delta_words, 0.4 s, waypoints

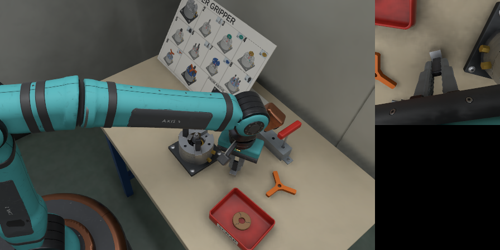R 140 797 481, 0 100 0, -91 0 41, 13. Camera 840, 0 79 62, 100 0 0

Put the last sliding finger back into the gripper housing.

R left 1 up 14 tipaway 0 close 13
